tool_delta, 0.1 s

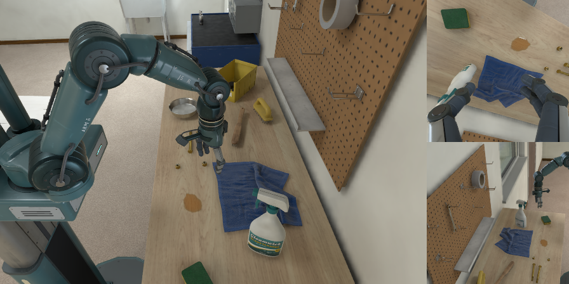R -11 539 530, -2 100 1, -49 -2 87, 63, tips 0 -39 122, 10 38 123, -10 38 123. Camera 851, -1 67 75, 100 1 0

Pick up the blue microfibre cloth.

R485493550500499489504t500498500i500502500m500502500
